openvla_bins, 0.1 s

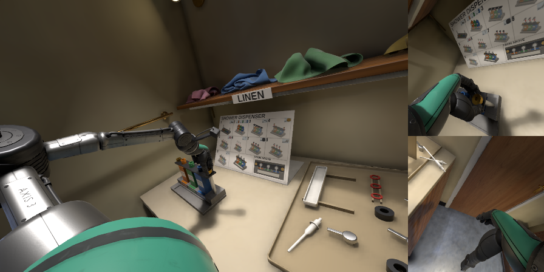R 450 269 -94, 27 92 27, 88 -35 33, 96, tips 15 -12 123, 21 106 124, 4 106 125, -13 107 122, -28 104 102. L 16 135 606, 28 92 26, -20 32 -92, 18, tips 13 -31 124, 23 -65 125, 6 -64 124, -10 -42 56, -22 -42 51. Base. Head 67 9. Camera 439, -27 -92 -27

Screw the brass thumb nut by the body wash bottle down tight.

128 128 128 128 128 128 255 128 128 128 128 128 128 128 128 128 128 128 128 128 128 128 128 128 128 137 160 137 10 128 128 128 128 128 128 128 128 128 128 128 128 128 128 128 128 128 128 128 128
